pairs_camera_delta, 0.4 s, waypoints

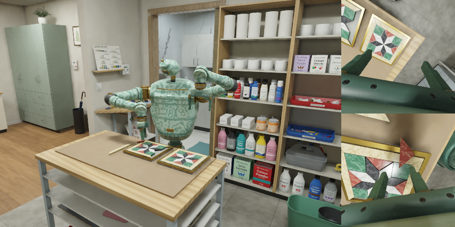R -190 169 1687, 8 98 20, 17 -21 96, 48. L 177 -33 1437, 1 97 25, 96 7 -27, 110. Base. Camera 1555, 0 -97 -26

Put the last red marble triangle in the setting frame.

R: position x=-30 y=-9 z=+36 rotation rx=-2.9 ry=+17.9 rz=-5.6 | L: position x=+0 y=+0 z=+0 | base forward=+0 left=+0 turn_left=+0.0
